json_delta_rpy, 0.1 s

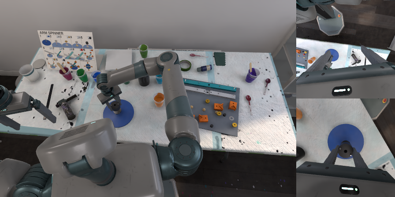R 534 34 102, 0 0 -100, -43 90 0, 54. L 303 277 484, 0 0 -100, 0 100 0, 128. Base. Camera -55 -139 1098, 51 -3 -86, -18 -98 -7

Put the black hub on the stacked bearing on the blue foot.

{"right": {"position": {"x": 0.0, "y": 0.0, "z": -8.4}, "grip": 0.34}}
